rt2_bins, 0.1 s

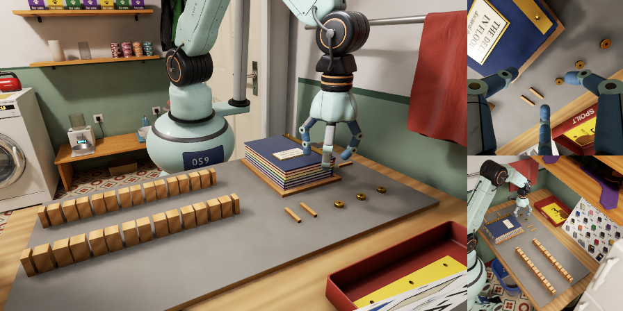R 458 162 109, -2 0 -100, 97 26 -2, 74, tips 0 -52 147, 35 20 142, -36 21 144. Base. Camera 884 -243 363, -84 36 -40, 41 91 -4

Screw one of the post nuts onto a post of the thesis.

0 138 128 119 130 128 131 158 128 131 127 126 127 128 132 126 126 128 128 128
